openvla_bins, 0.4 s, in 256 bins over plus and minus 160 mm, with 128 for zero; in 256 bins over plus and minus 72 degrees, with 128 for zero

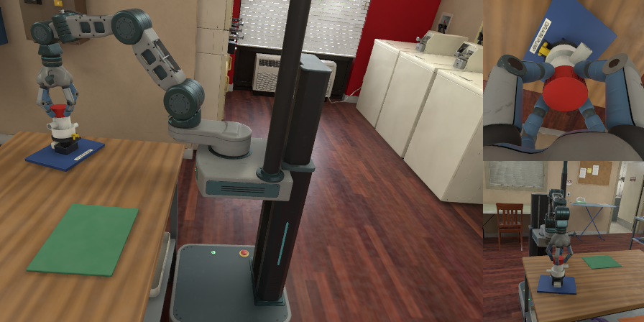R -640 -179 1194, -9 88 47, -89 -28 36, 51, tips 0 -30 156, 33 0 157, 0 41 157, -37 0 157. Base. Camera 671, 11 -87 -49

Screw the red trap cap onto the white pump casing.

128 129 128 120 203 169 58 128 128 128 128 128 128 128 128 128 128 128 128 128 128 128
